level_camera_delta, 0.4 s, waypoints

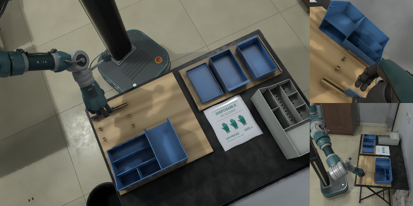R -281 949 274, 5 99 -16, 41 -17 -90, 15, tips 15 32 125, 23 62 126, 7 62 126, -10 40 66, -21 39 59. Base. Camera 1004, -10 95 29, 99 10 0

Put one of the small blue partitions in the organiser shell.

R500518499506500501485t499509500i500490500m500491500r500500500l500500500 B500500500
